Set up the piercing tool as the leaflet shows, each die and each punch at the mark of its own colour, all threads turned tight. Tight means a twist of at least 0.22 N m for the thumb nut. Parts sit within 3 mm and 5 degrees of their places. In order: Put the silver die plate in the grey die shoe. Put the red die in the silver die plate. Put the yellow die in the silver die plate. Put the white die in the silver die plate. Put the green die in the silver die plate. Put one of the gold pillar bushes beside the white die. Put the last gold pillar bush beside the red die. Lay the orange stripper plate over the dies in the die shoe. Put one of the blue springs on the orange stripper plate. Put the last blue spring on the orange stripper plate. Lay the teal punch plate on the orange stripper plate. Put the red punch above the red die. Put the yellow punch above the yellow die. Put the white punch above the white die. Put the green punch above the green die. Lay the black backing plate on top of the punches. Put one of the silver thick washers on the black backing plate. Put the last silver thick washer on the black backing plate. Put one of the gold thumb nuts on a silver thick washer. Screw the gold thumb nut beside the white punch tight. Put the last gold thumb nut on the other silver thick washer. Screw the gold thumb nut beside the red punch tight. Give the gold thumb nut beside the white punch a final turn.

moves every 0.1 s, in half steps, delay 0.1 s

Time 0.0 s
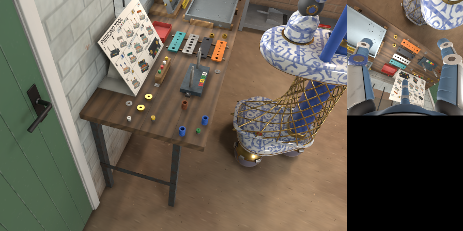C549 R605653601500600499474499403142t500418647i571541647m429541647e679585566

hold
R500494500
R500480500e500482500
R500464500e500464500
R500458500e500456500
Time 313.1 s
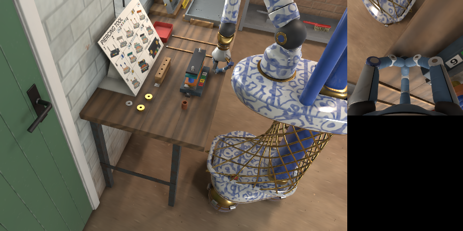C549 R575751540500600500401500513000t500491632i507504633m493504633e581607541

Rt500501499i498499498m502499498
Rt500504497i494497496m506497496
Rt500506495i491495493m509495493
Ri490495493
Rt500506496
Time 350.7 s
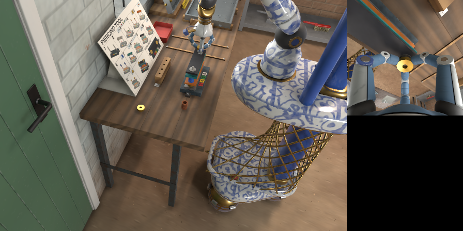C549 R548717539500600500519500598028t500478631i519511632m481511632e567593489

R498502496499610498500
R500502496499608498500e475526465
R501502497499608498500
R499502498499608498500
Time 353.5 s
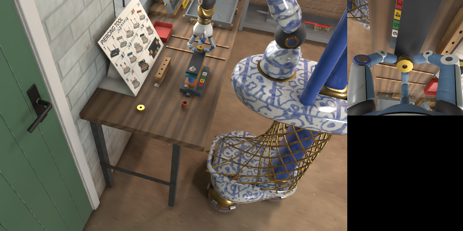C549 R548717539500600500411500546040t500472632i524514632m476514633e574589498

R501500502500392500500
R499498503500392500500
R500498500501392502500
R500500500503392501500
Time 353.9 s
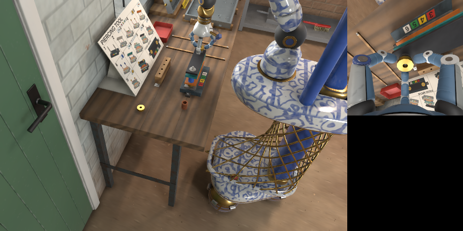C549 R548717539500600500406500465040t500472632i524514632m476514633e578587504

R501500502502392499500
R500498500500392500500
R500498500500392500500
R501500502500392500500
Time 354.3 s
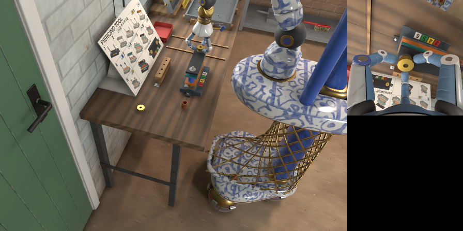C549 R548717539500600500463500407040t500472632i524514632m476514633e582586509

R501500502500392500500t500503501i498499501m503499500e514500518
R500500500501394502500t500505501i496498501m505498500
R502498499501400502500t500505500
R501498502502438499500t500504500i496497500m505497500
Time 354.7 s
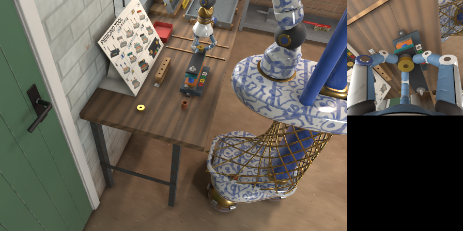C549 R548717539500600500543500410034t500476633i522513633m479513633e585587514

Rt500503500i496497500m500500499
R500500500500498500500t500503500i499499500
Rt500500499i496498498m505498498
Rt500503497i492495495m510494495
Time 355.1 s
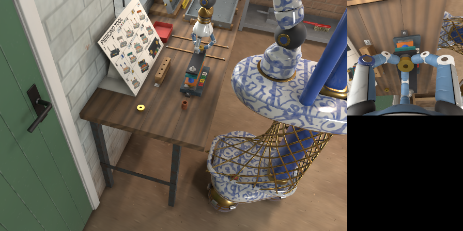C549 R548717539500600500559500419030t500479633i520512634m478513633e587587515

R500500500500508500500t500504496i490494493m512493493
R502500499500546500500t500505496m512494493
R503500501498588501500t500506496i489495493m512493493
R503500501498606501500i488494493m513493492
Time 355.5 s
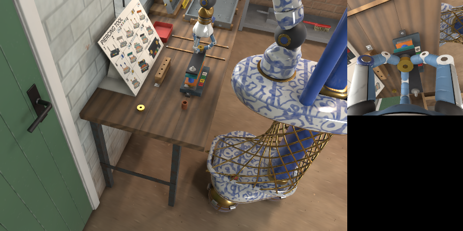C549 R548718539500600500537500407028t500479631i519510632m480511632e586587514

R502500499500610500500
R502498499499610498500t500506497
R504498498497608499500e479500472
R504500498500608500500
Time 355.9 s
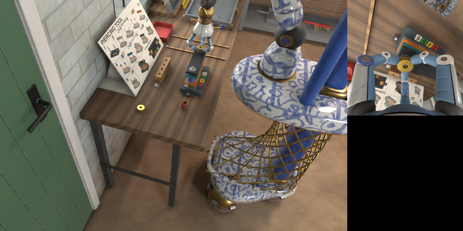C549 R548717539500600499447500415027t500479631i519510632m480511632e582587508

R503500497500608500500
R503500497499608498500
R503500497497608499500
R502500495497608499500
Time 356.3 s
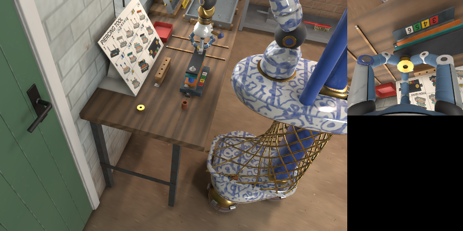C549 R548718539500600500404500472027t500479631i519510632m480511632e578587504

R502500495499608498500
R501500493499608498500
R501502493499608498500e478510468
R501502493499608498500
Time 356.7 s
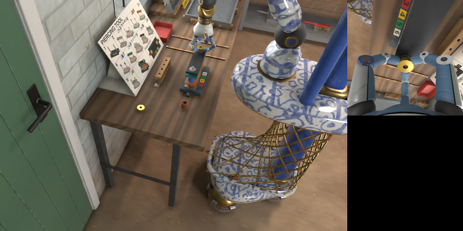C549 R548717538500600500415500552027t500479631i519510632m480512632e575588499

R501502493499608498500
R501502493498608501500i488494493m513491493e475514467
R500502494499608498500
R499502492499608498500
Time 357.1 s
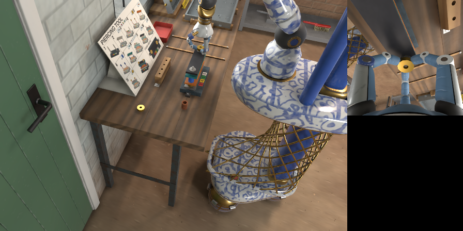C549 R548717538500600500482500598027t500480631i519511632m480512632e570591492

R500502494499608498500m513491492
R500504494497610499500
R500504494499608498500i487494492
R500504494499608498500
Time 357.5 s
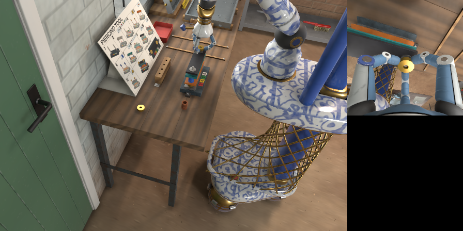C549 R548717539500600500561500579027t500480631i519511632m480512632e564595485

R500504494499608498500m512491493e472532464
R500504496499608498500
R500504496498608496500
R500504496498608496500
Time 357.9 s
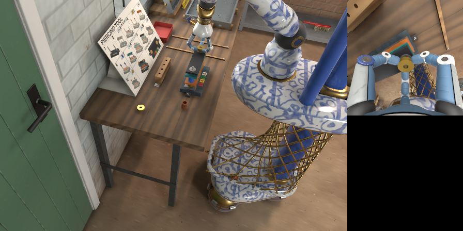C549 R547717539500600500600500509027t500479631i520510632m481511632e559601478

R500504496499602498500t500504498i489496495m509494495
R500504496500566500500t500502500i496499499m503498499e486524482
R500504496499528498500t500499500i500501500m500501500
R501504493499508498500i501501500m499501500
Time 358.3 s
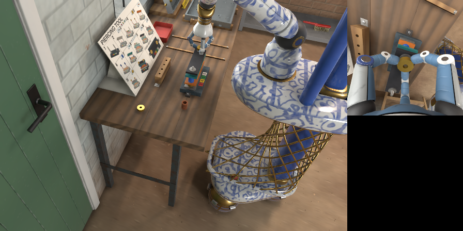C549 R548717539499600500587501450028t500478631i521510632m481511632e555607473

R503504492500492500500t500499500i501502500m498501500
R504502494498452501500t500498500m497501500
R503502497498412501500t500497500i502502500m497502500
R502500499501394502500t500498499
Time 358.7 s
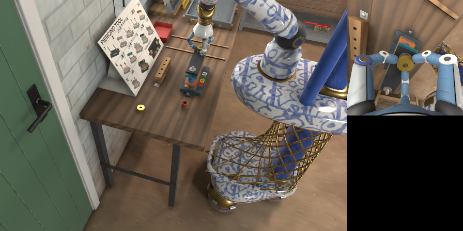C549 R548718538500600500596500471034t500475632i523512632m479512632e556606474

R500498500501390502500i502501499e522472526
R500498500501390502500m499500500
R500500500501392502500i499500500
R500500500501392502500
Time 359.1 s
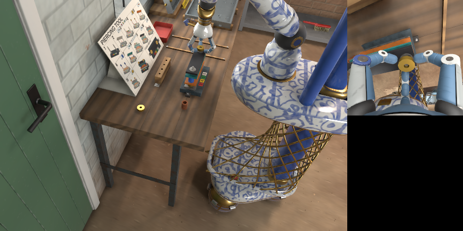C549 R548718538500600500586500551038t500474631i525514632m477514632e560599480

R500498500501392502500t500500501e521478530
R500498500501392502500
R500498500501392502500
R501498502501392502500
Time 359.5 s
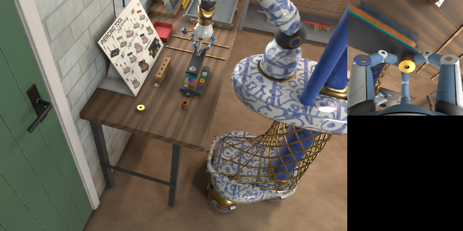C549 R548718538500600500520500598038t500473632i524513632m477513632e566594487

R501498502501392502500t500499500
R498498501500392500500
R500500500500392500500i501501500m499501500e516492524
R500500500501392502500
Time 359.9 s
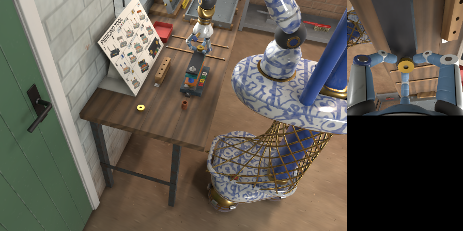C549 R548718538500600500440500580038t500473632i524513632m477513632e571590494

R500498500501392502500t500500501
R501498502500392500500
R501500502500392500500
R500500500501392502500
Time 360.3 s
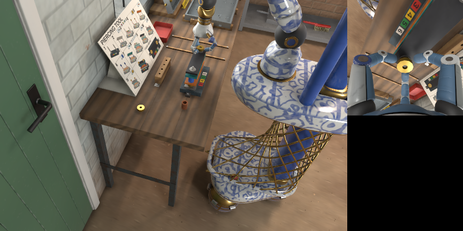C549 R548718538500600500400500510040t500473633i524514632m476514632e575588500

R500498500501392502500
R500498500502392499500
R501500502502392499500
R501500502500392500500
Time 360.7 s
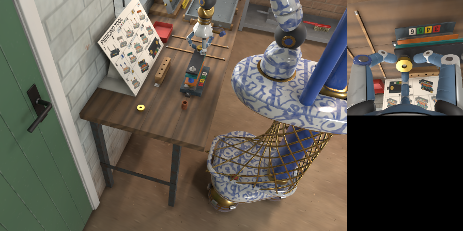C549 R548718538500600500426500433040t500473633i524514632m476514632e580587506

R501498502500394500500e515498520
R500498500501394502500
R500500500501392502500t500503500i498499501m502499501
R501500502500392500500t500505500i496498501m504498501
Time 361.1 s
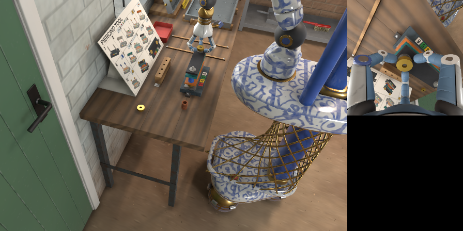C549 R548718538500600500500500400040t500473633i524514632m476514632e583586511

R501500502500400500500t500505500i496498500m504497500
R500500500500438500500i495497500m505497500
Rt500498500i495497500m504497500
R501500497500498500500t500501498i496498498m505498497
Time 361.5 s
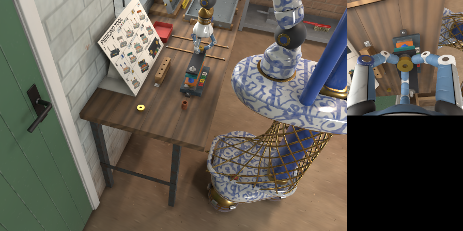C549 R548718538500600500556500417030t500476633i520511633m480511633e587587516

Rt500505496i493496495m508496494
R500500500500508500500t500507496i493496494m508496494
R500498500500546500500t500506497
R502498499500588500500i493497496e485498476
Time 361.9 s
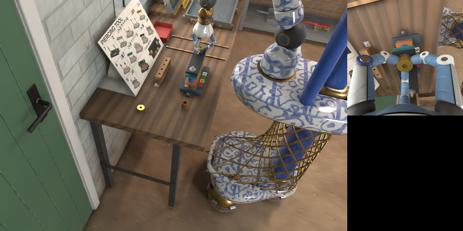C549 R548718538500600500550500413028t500477632i519510632m481511632e586587516

R502498499500606500500
R501498497498608501500t500506497i491496495m509495495
R501498497498608501500t500507496i490495494m510494494
R503500497500608500500t500508496m511494493
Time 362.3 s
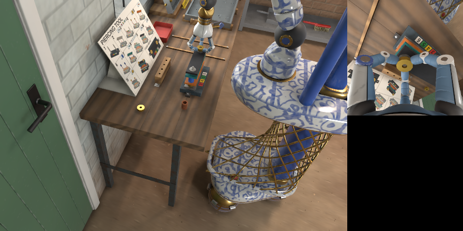C549 R548718538499600500473499404028t500477632i519510632m481511632e583587511

R502500495499608498500e479502470
R502498495497608499500
R502500495498610501500
R502500495500610500500
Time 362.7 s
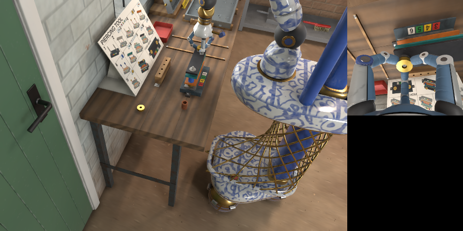C549 R548718538500600500410499456027t500478632i518510631m480510632e579587505

R501500493499608498500
R500500494497608499500e478508468
R500500494498608501500
R500500494500608500500
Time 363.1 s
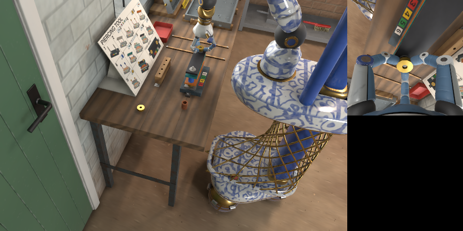C549 R548718539499600500407499537027t500478631i517511631m480511632e575588499

R500500494497608499500
R499500492497608499500t500506497i492493494m512492492
R499502492499608498500e474516463
R500502494499608498500e470518460
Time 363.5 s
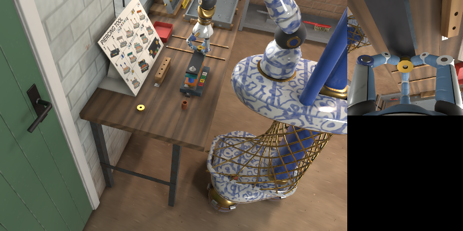C549 R548718539500600500465500594027t500479631i518511631m480512632e571591493

R499502492499608498500
R500502494497608499500
R500502494497608499500i490492493m511491493
R500502494499608498500e475526461
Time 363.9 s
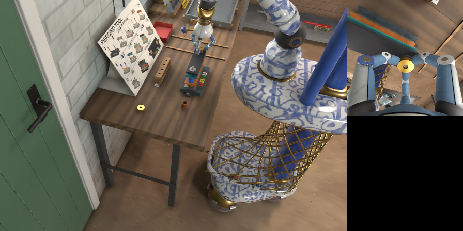C549 R548718539500600500546500589027t500479631i519511631m481512631e565595486

R500502494499608498500
R500502494499608498500t500505497
R500502494499608498500
R500502494498608496500e475534465
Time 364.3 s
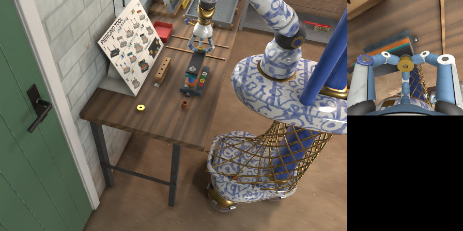C549 R548718539500600500597500526027t500479631i520510631m482512631e560600479

R500504494498608496500i487495493m508491494
R500504496499602498500t500505498i490496495m506494496
R502502495499566498500t500502500i496499499m502498499
R501502493499528498500t500501500i501500500m500501500
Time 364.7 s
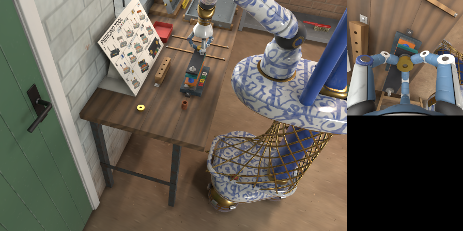C549 R548718539500600500587501451028t500477631i520509631m483511631e555607473

Rt500499500i501501501m499501500
R501504493500492500500i501502500m498501500
R502504495500452500500t500498499i501502500m497501500
R501502497500410500500t500498499i501502499m497502500e512480519
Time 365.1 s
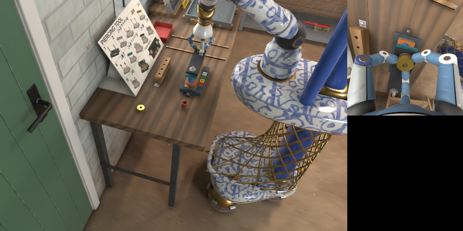C549 R548718538500600501587501451033t500475632i524511632m481512631e555607472

R500500500500394500500t500498499i501501499
R500498500501392502500
R500498500501390502500
R500498500501390502500e521474528
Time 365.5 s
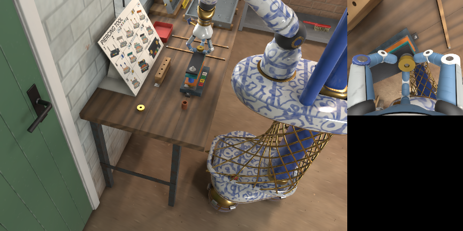C549 R548718538500600500596500529038t500473631i525513632m479514631e559602477

R500498500501392502500
R500500500500392500500
R500500500500390500500t500501500i499499500
R500498500501392502500m499500500
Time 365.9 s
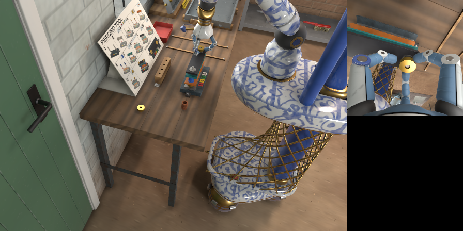C549 R548718538500600500542500591038t500473631i525513631m479514631e563596484

R500498500501392502500t500500501
R499498503501392502500
R498498501501392502500m499500500e520488526
R500498500501392502500
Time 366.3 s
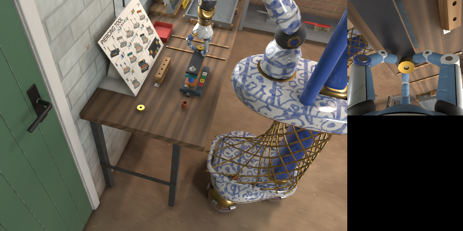C549 R548718538499600500461500592038t500473632i525512631m477514632e569591492

R500498500502392499500
R501500502502392499500m501500500
R500500500501392502500
R500498500500392500500i500501501
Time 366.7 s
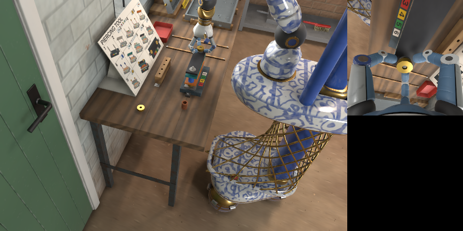C549 R548718538499600500406499533039t500473632i525512631m476514632e574589498

R500498500500392500500
R500500500500394500500
R501500502503392501500t500499500m499500500
R501498502503392501500i499501500
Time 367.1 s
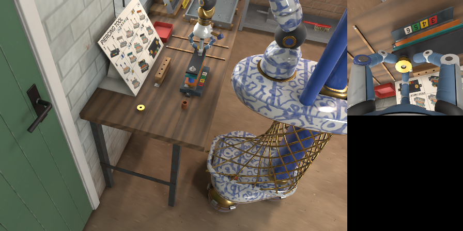C549 R548718538500600500412500453039t500473632i525513632m477514632e578587504

R500498500500392500500m499500501e515498520
R500500500500392500500
R501500502502392499500t500500501
R501498502502392499500t500503500i498499500m502499500
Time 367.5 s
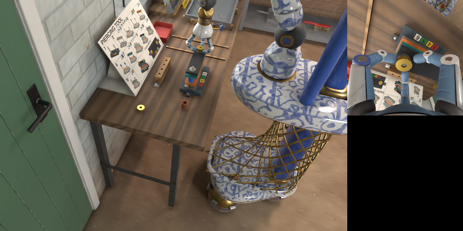C549 R548718538500600500476500403040t500472632i524514632m476514633e582587509

R500500500500392500500t500505500i496498500m504497500
R500500500500400500500t500505500m504497500
R501500502500440500500t500499500i496498500m504497500
R502500499500480500500i499499500m504498500
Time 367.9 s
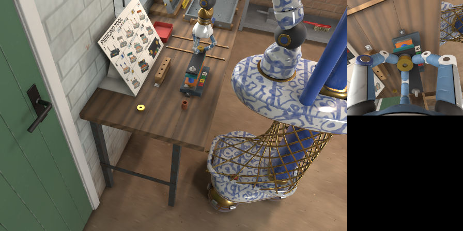C549 R548718538500600500550500413032t500476633i521512632m479512633e586587515

Rt500501499i497498498m504498498
Rt500505498i494496496m506497496
R500500500500508500500t500504498i495497497m504498496
R500498500500548500500t500504498i494497497m505497496
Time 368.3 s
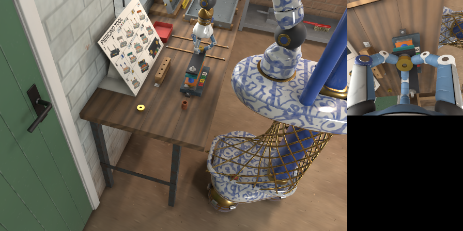C549 R548718538500600500552500415029t500476632i519511632m482510632e586587515

R500498500500588500500t500504498i493497496m506497496
R500500500498606501500t500505498i492496496m508496496e482498473
R500500500498608501500t500506497i491495495m509495495
R502498499500608500500t500507497i490495495m510494494
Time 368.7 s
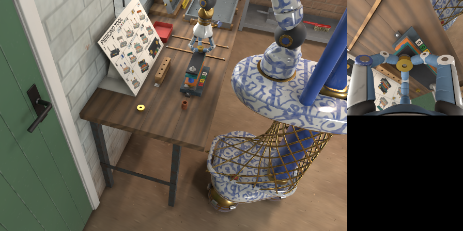C549 R548718538500600500489500401028t500476632i519511631m482510632e583587511

R502498499500608500500t500507496i490495494m510494493
R501500497498608501500
R501500497497610499500
R503500497497608499500
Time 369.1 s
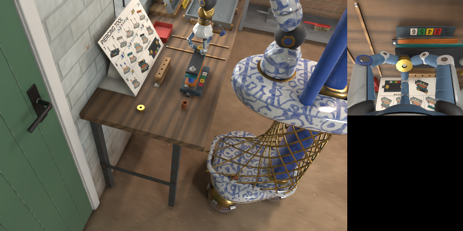C549 R548718538499600500419499441027t500477631i518511631m481510632e580587506

R503500497500608500500e481504469
R503500497500608500500
R502500495497608499500
R502500495497608499500
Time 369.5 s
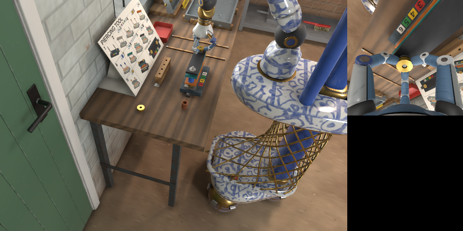C549 R548718539499600501402499520028t500477631i518511631m481511631e575588501

R502500495499608498500e477510466
R503500492499608498500
R501500493498608501500
R501502493498608501500t500505498i491493494m512493493
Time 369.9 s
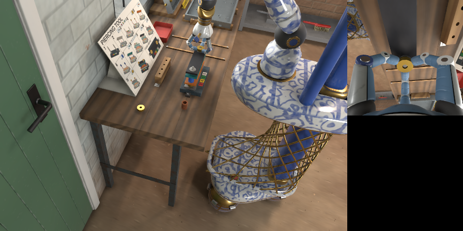C549 R548718539500600501449499586028t500478631i518512631m481511631e571590494

R501502491499608498500e473518461
R501502491499608498500e471522458
R501502491499608498500e474522463
R501502491497608499500e475524465
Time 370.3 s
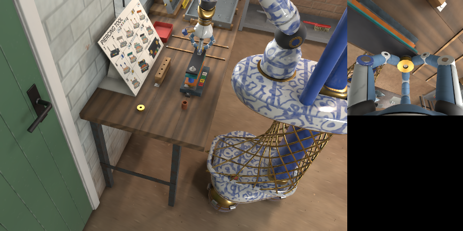C549 R548718539500600501530499595028t500479631i519513631m482512631e566594487

R501502491497608499500m510492494
R501502491499608498500
R499504492499608498500m509492494
R499504492499608498500i487494493
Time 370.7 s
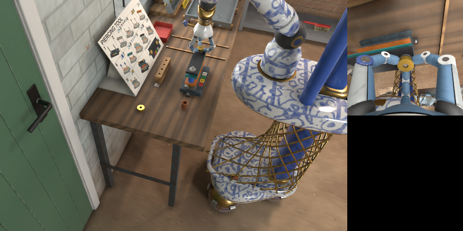C549 R548718539500600501591500542027t500478631i520512631m484512631e560599480

R500504494497608497500e473536468
R500504494497608497500i487495493m508493495
R500504494499602498500t500504498i490496496m506495497
R501504493499566498500t500502499i496499499m502499499
